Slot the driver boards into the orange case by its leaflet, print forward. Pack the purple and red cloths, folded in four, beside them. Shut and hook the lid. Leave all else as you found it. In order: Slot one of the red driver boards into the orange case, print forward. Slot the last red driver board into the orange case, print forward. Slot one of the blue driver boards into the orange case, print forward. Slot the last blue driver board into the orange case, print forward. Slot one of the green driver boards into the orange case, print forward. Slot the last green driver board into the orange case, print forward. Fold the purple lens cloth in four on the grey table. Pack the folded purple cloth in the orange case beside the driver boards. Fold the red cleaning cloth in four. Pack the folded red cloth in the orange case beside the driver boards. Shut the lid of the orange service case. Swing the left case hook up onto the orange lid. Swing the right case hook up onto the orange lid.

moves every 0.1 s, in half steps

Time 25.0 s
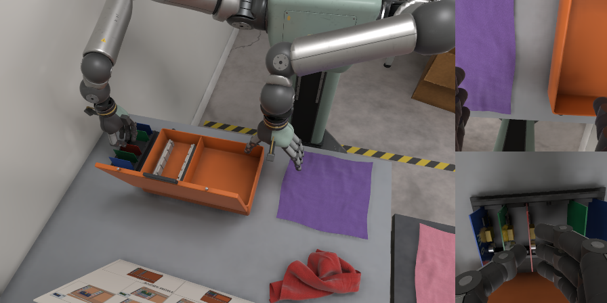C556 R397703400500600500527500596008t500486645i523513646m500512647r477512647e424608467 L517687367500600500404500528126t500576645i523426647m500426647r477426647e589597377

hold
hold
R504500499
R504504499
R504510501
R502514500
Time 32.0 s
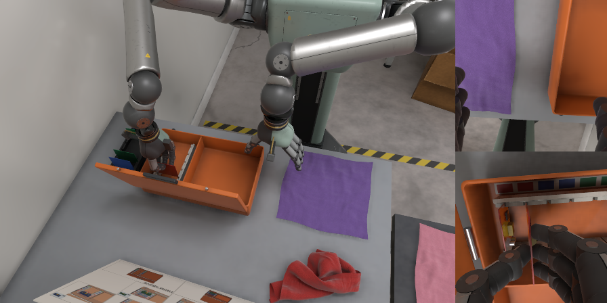C556 R433700374500600500527500596000t500492645i523508646m500507647r477507647e434601445 L517687367500600500404500528126t500576645i523426647m500426647r477426647e589597377

R502506500
R501508502
R501508502
R502508500
R502508499
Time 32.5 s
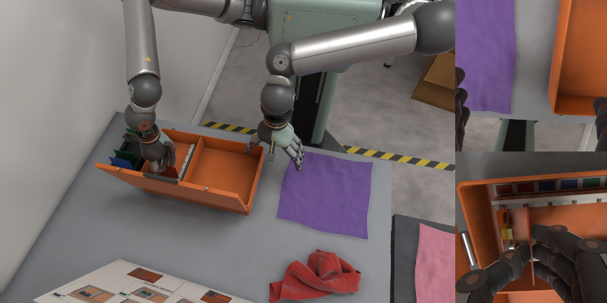C556 R433702373500600500527500596000t500492645i523508646m500507647r477507647e434602444 L517687367500600500404500528126t500576645i523426647m500426647r477426647e589597377

R502508499
R500510498
R500510498
R500512498
R502512499i500497499
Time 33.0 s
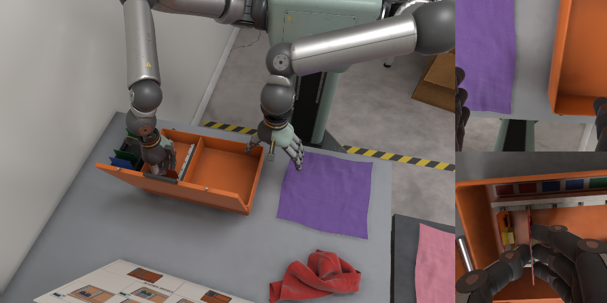C556 R433706372500600500527500596000t500492645i523508646m500507647r477507647e434604442 L517687367500600500404500528126t500576645i523426647m500426647r477426647e589597377

R502512500
R502508500
R501506502
hold
R503502503
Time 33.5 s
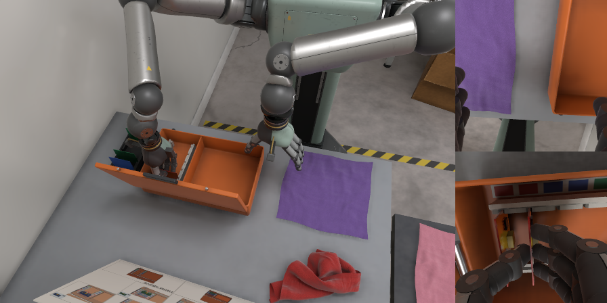C556 R433708372500600500527500596000t500492645i523508646m500507647r477507647e434605442 L517687367500600500404500528126t500576645i523426647m500426647r477426647e589597377

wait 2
R501500502t500506497i500497499m500496499r500497499
Rt500502499i500499500m500499500r500499500e499508494
R501498502t500499500i500501500m500501500r500501500
hold
Rt500499500i500501500m500501500r500501500
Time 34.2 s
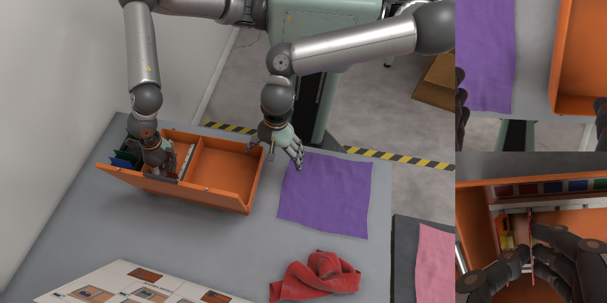C556 R433708372500600500527500596000t500491645i523509646m500508647r477508647e433605442 L517687367500600500404500528126t500576645i523426647m500426647r477426647e589597377

Rt500499500i500501500m500501500r500501500
R504498501t500497500i500503500m500503500r500503500
Rt500496500i500503500r500503500
Rm500503500r500503500
hold
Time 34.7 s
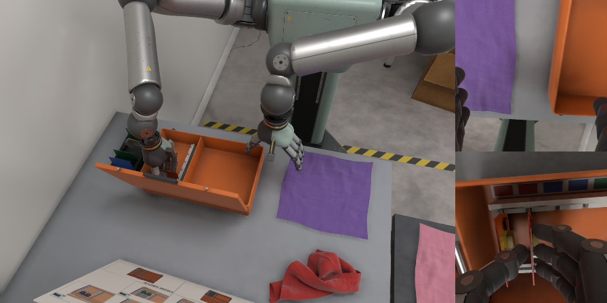C556 R433708372500600500527500596007t500487645i523512646m500512647r477511647e433605442 L517687367500600500404500528126t500576645i523426647m500426647r477426647e589597377

hold
R501490502
R501484502
R502474500
R501466504
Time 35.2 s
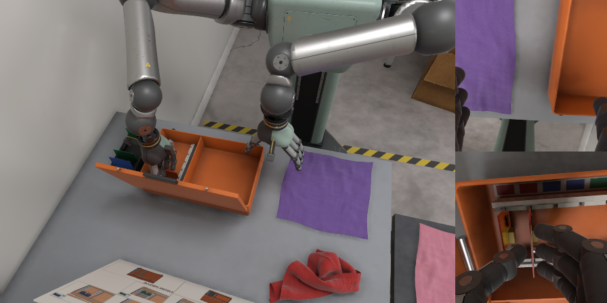C556 R433704372500600500527500596008t500486645i523512646m500512647r477512647e434604443 L517687367500600500404500528126t500576645i523426647m500426647r477426647e589597377

R491460521
R481460539
R476474550502500500500
R474488551
R471496553e478510542
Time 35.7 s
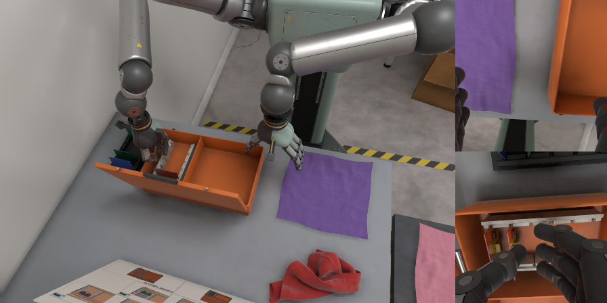C556 R427698383500600500527500596008t500486645i523512646m500512647r477512647e431601453 L517687367500600500404500528126t500576645i523426647m500426647r477426647e589597377

R471498553
R470498557
R472496559
R472496559500502502500
R470498557e490504545
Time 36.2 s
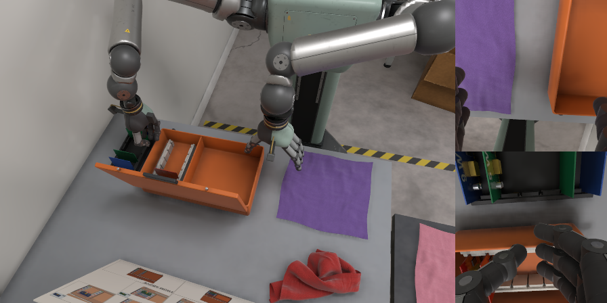C556 R418698398500600499527501596008t500486645i523512646m500512647r477512647e425604468 L517687367500600500404500528126t500576645i523426647m500426647r477426647e589597377

R468498558e496496542
R470496557e498500543
R470496557e501496539
R470498557e502496537
R473500553e500502537
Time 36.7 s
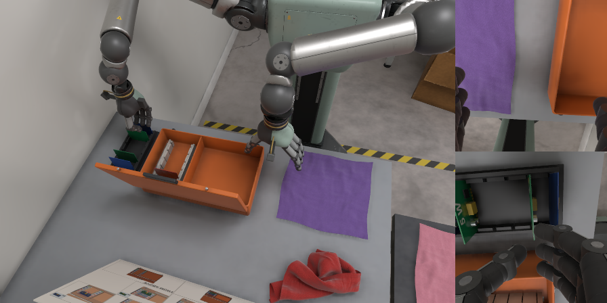C556 R409698413500600499527501596008t500486645i523512646m500512647r477512647e424603482 L517687367500600500404500528126t500576645i523426647m500426647r477426647e589597377

R476506550502502500500e501502529
R480512541e504496517
R485516531e501500513
R491514522
R494508515
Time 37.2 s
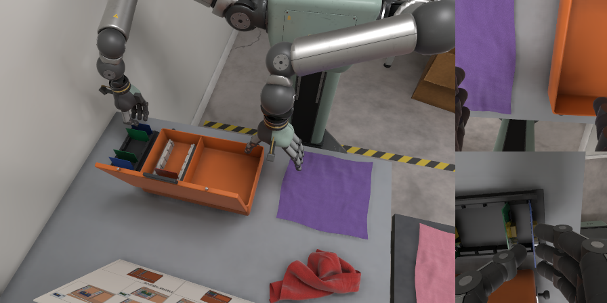C556 R404702421500600500528500596008t500486645i523512646m500512647r477512647e424604489 L517687367500600500404500528126t500576645i523426647m500426647r477426647e589597377

hold
hold
hold
R503502503
R503506505
R503510503
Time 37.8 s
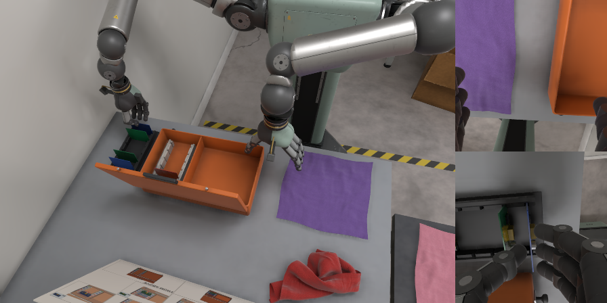C556 R404703422500600500528500596008t500486645i523512646m500512647r477512647e424605489 L517687367500600500404500528126t500576645i523426647m500426647r477426647e589597377

R501514502
R501516502
R504516501
R504512501
R502508500
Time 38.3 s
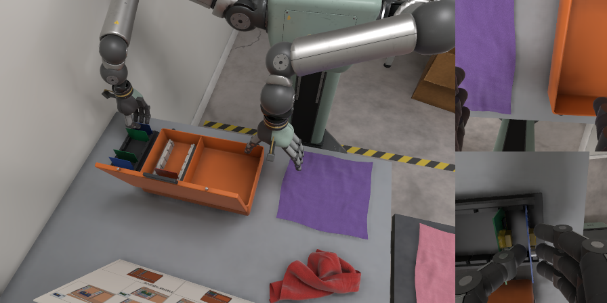C556 R404708422500600500528500596008t500486645i523512646m500512647r477512647e423607489 L517687367500600500404500528126t500576645i523426647m500426647r477426647e589597377

hold
hold
R503498503
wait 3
Rt500504500i500498501m500496500r500496500
Rt500506500i500496501m500494500r500494500
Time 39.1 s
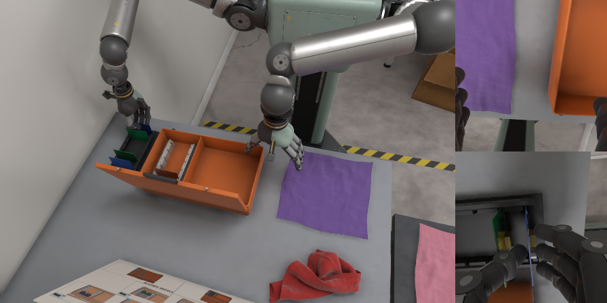C556 R404708422500600500528500596005t500488645i523512647m500511647r477510647e423608488 L517687367500600500404500528126t500576645i523426647m500426647r477426647e589597377

hold
Rt500506500i500494500m500494500r500495500
Rt500502499i500499499m500498499r500498499
Rt500505497i500498498m500497498r500497498
Rt500508495i500497498m500496497r500496497
Rt500509496r500495498
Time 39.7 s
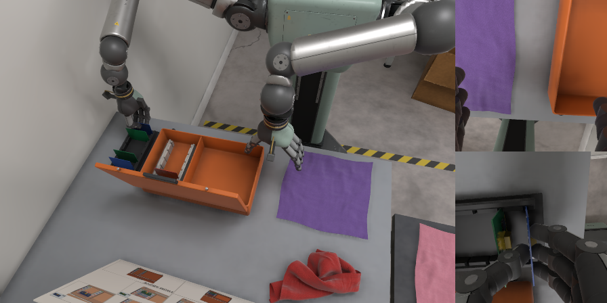C556 R404708422500600500528500596000t500491645i523507646m500507647r477507647e423608488 L517687367500600500404500528126t500576645i523426647m500426647r477426647e589597377

hold
Ri500497499m500495498
hold
R501496502
R501492502
R502486500
R504478501
